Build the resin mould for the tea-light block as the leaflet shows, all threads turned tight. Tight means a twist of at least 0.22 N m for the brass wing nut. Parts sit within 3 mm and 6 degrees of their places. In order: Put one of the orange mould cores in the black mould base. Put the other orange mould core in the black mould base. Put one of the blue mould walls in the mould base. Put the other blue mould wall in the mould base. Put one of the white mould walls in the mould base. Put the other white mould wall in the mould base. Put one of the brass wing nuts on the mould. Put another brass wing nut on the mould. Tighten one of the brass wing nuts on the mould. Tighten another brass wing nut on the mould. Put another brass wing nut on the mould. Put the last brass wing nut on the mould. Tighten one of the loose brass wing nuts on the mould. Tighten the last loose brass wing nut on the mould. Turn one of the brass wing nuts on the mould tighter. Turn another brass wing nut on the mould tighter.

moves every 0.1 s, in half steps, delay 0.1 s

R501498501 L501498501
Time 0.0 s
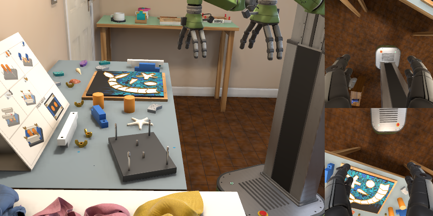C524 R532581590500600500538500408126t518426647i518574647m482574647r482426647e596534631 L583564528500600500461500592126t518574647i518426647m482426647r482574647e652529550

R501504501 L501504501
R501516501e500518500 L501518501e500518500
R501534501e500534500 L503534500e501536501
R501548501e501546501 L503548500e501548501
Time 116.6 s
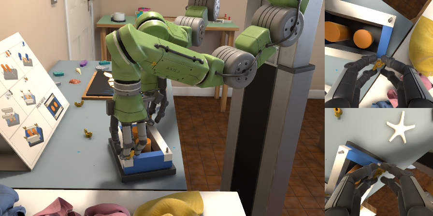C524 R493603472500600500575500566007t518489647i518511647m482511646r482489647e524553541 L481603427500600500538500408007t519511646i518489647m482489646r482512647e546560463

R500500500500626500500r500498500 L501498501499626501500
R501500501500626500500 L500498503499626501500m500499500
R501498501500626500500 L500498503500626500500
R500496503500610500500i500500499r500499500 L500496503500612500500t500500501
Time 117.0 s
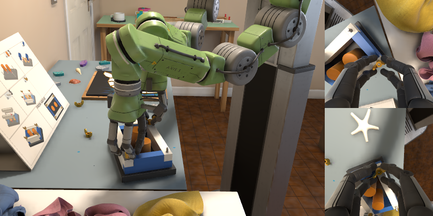C524 R493603472500600500598500482007t518489647i518511647m482511646r482488647e524557541 L481603427500600500452500412007t518512646i518489647m482489647r482512647e547557463

R499484501500542500500r500501500e497508497 L501484501500542500500e500478500
R500472500500464500500r500501500 L500472503500464500500
R501472501500408500500 L500472503499408501500m500501500
R501488504500384500500i500501501 L503486503499384499500
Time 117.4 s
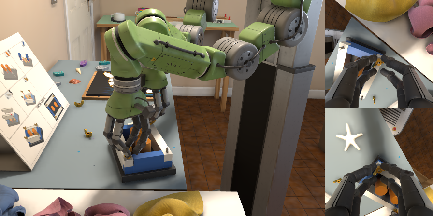C524 R493600472500600500587500451006t518489647i518511646m482511646r482488647e523558540 L481600426500600501426500433007t518512647i518489647m482488647r482512647e547554463

R500494503500376500500 L501494501500376500500
R501498501500374500500 L500498500500374500500
R501500501500374500500 L501500501500374500500
R501500501500374500500i500499500 L501498501500374500500
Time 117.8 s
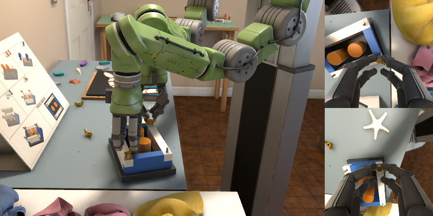C524 R493598472500600500594500534007t518489647i518512647m482511646r482488647e523554540 L481599427500600500502500400007t518512647i518489647m482489647r482512647e546556463

R501498501500374500500 L503498503500374500500
R503498503499374501500 L501498501500376500500
R503498503499376501500 L501498501500376500500
R503500503500376500500 L500498503500374500500
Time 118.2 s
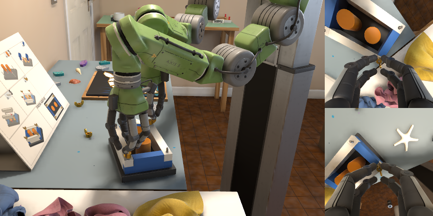C524 R493598472500600500532500595007t518489647i518511647m482511646r482488647e524550541 L481599426500600500579500439007t518512647i518489647m482489647r482512647e546558463

R501498501500376500500 L501498501500374500500
R500500503500374500500 L501498501500374500500
R500500503500374500500e500468503 L501500501500376500500
R501504501500388500500 L501504504500388500500
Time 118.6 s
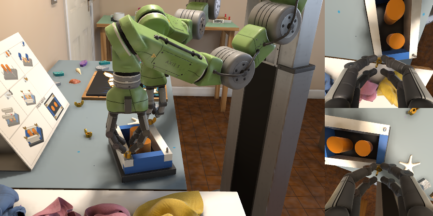C524 R493598472500600500446500584007t518489647i518511647m482511646r482488647e524546542 L481598426500600500597500524007t518512647i518489647m482489647r482512647e545560462

R501516501500458500500 L503516503500458500500
R500526503499536501500 L501526501500536500500
R500520503499592501500 L501520501500592500500
R501508501500616500500 L500506503500614500500
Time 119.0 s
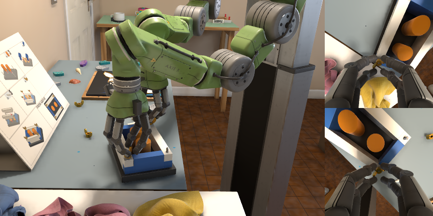C524 R493601472500600500422500562007t518489647i518511647m482511646r482489647e524545542 L481602426500600500584500554007t518512647i518489647m482489646r482512647e545562462

R500502500500624500500 L500500503500624500500m500499500
R499502501500624500500 L501500501500626500500t500500499
R500500503499626501500 L501500501500626500500
R500500503499626501500e499510499 L501500501500626500500m500498501e500498500
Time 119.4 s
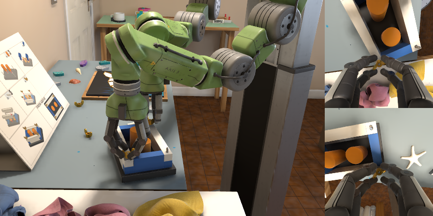C524 R493603472500600500495500600007t518489647i518511647m482511646r482489646e524549542 L481603426500600500596500472007t518511647i518489647m482489646r482512647e546561463

R501500501500626500500 L501500501500626500500
R501500501500626500500 L501498501500626500500
R501500501500626500500 L501498501500626500500
R501500501500626500500 L500500503500626500500
